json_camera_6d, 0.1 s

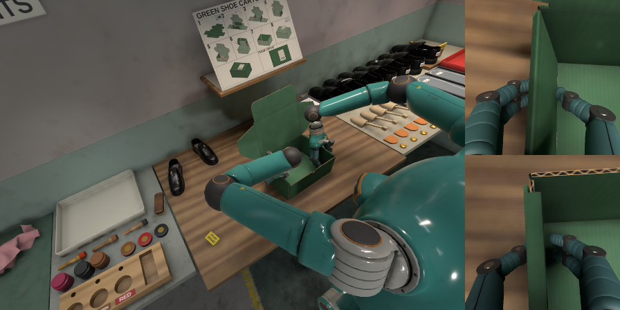R 407 34 1027, 32 87 37, -84 44 -31, 20, tips 0 -20 145, 12 18 146, -12 18 146. L 172 94 994, -11 36 92, 83 -47 29, 27, tips 0 26 144, 12 -18 144, -12 -18 144. Base. Camera 824, -14 -70 -70
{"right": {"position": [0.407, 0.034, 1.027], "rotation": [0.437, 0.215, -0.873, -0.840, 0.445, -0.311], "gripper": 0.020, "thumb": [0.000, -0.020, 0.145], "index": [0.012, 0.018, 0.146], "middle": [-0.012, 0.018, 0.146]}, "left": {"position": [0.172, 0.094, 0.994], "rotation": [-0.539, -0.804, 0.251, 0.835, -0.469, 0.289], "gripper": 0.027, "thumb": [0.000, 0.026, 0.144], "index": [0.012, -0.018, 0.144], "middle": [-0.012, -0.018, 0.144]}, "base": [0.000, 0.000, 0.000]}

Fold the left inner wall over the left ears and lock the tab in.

{"right": {"position": [0.414, 0.047, 1.035], "rotation": [0.411, 0.155, -0.898, -0.839, 0.450, -0.306], "gripper": 0.020, "thumb": [0.000, -0.019, 0.145], "index": [0.012, 0.018, 0.146], "middle": [-0.012, 0.018, 0.146]}, "left": {"position": [0.171, 0.095, 0.994], "rotation": [-0.544, -0.800, 0.252, 0.831, -0.473, 0.292], "gripper": 0.010, "thumb": [0.000, 0.004, 0.136], "index": [0.012, -0.002, 0.139], "middle": [-0.012, -0.002, 0.139]}, "base": [0.000, 0.000, 0.000]}
